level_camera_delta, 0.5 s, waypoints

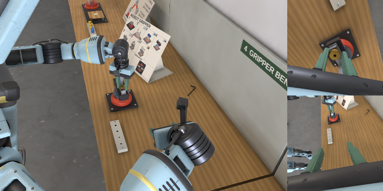R 62 568 549, -23 58 78, 96 -1 29, 60. L -99 794 1056, 0 100 0, -91 0 41, 32. Base. Camera 938, 0 63 78, 100 -1 0

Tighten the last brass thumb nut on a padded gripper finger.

R500500500 L500500500500374500500 B500500500
